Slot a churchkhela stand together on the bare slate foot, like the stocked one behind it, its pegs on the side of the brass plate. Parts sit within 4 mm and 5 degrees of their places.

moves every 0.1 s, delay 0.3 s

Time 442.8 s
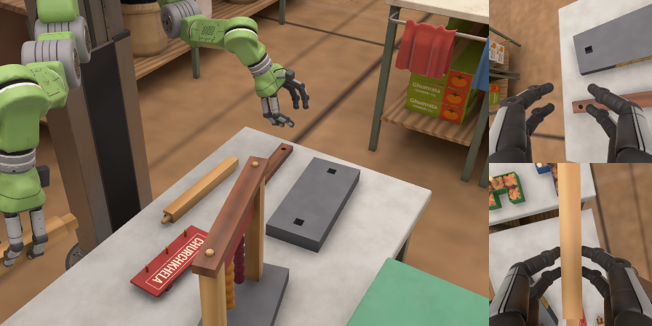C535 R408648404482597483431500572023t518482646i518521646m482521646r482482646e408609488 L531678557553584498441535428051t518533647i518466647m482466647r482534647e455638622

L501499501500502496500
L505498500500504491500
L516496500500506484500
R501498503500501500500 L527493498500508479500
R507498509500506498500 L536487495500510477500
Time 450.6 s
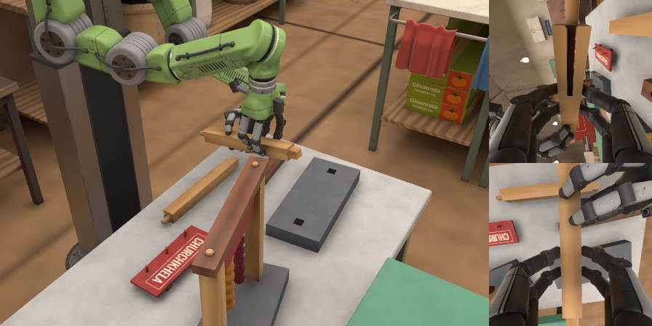C535 R509669509500600506563495577028t518479646i518523647m482523647r482479647e437625529 L495676523463497407520597489023t518518646i518479646m482479646r482518646e457652621

R499480499t500486500i500514499m500515499r500485500 L500498500
R498468498500498499500t500482500i500517500m500518500r500481500 L501497499503501505500
R496459496500495499500t500481500i500518500m500518500r500481500e500467498 L504495496506501511500e503500498
R489460490500489500500t500481500i500518500m500518500r500481500e500477499 L509491491510501516500e510496493
R482468483499483500500t500484500i500516500m500516500r500483500 L513488485513501520500
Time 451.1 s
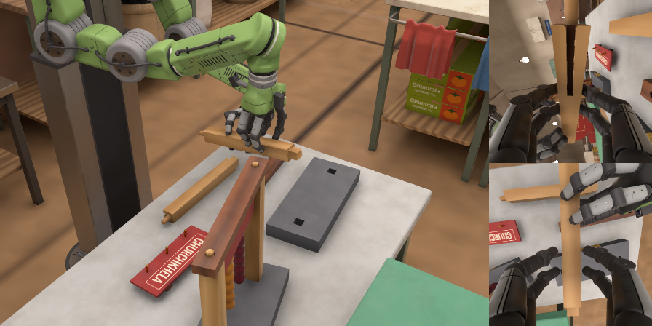C535 R509665509500600506563495577042t518471646i518529647m482529647r482472647e438623529 L495676523463497407520597489023t519518646i518479646m482479646r482519646e457652621

R477481477499480499500e485479495 L517485481514501522500e511496493
R471493472499478500500 L519484480515501523500
R465502468499477500500e481503493 L521482479515500523500
R462509464499475499500e481516492 L521483478515499522500
R459516461499474499500 L521483478515499522500
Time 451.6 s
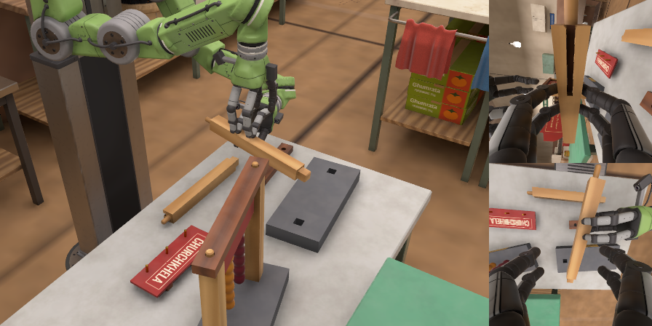C535 R502648502501600505544495590093t518445647i518554647m482555647r482446647e434610527 L501672517462504408489599509023t519518646i518479646m482480646r482519646e463650617

R457519460499474500500 L522482478515498522500
R456524460499474500500 L522484478515497522500
R456526461498474500500e483523494 L522484478515497522500e529469477
R456528461498474500500e485523494 L521486478516497522500e529467477
R457529461498474500500e486516494 L521486478516496521500e527472477
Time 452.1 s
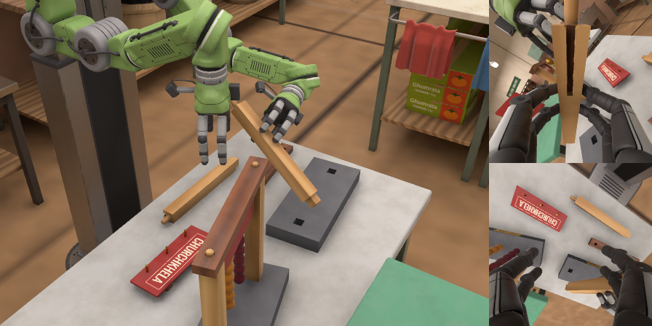C535 R482653482501600504499496600096t518444647i518556647m482556647r482444647e422615524 L512663505459514410451580535023t519518646i518479646m482480646r482519646e476646607

R457531462498474500500e487512493 L520490480516495521500e525478478
R458530462498474500500 L520490481516495521500
R458531463498472500500 L518494483516494521500
R461530465497471500500 L516497485515494519500
R471522475497475500500 L510503490513495515500
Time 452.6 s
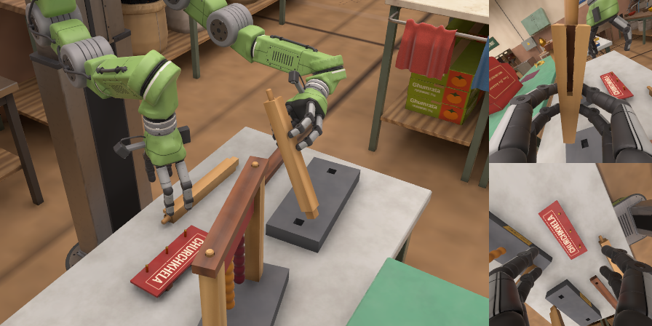C535 R459668462501600503453498588096t518444646i518556647m482556647r482444647e414624521 L523657493456523413423541549023t519518646i518479646m482479646r482519646e491631595

R483512487498482500500 L505504495509496511500
R493504495499490500500 L501503500
R498500500499497500500 L500500502501499501500
hold
hold
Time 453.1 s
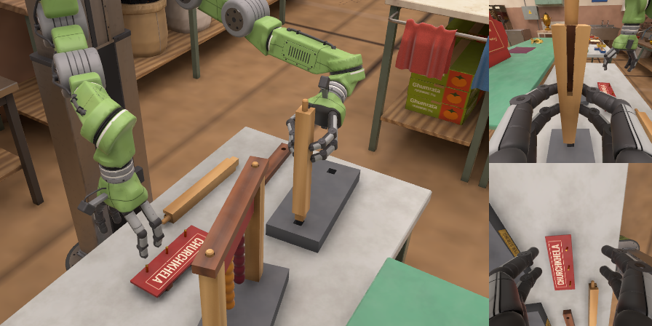C535 R441681446501600501419500558096t518444646i518556647m482556647r482444647e410627516 L530657485455531416412502548023t519518646i518479646m482479646r482519646e500621586

hold
hold
hold
R501499502 L500499503
hold
hold
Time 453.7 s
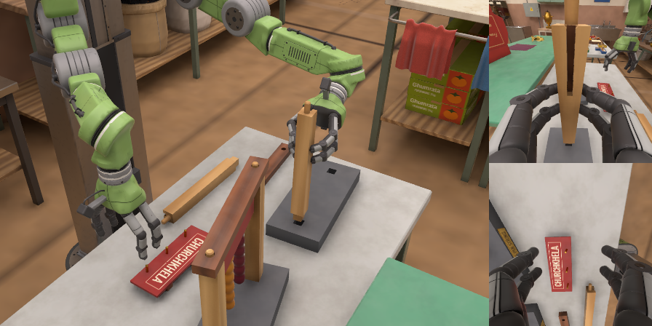C535 R441682446501600500417500556096t518444646i518556647m482556647r482444647e410627516 L531658485456532416412500547023t519518646i518479646m482479646r482519646e500621586

L499498501
hold
L499500501
L498502501
L498504501500499499500
L498504502
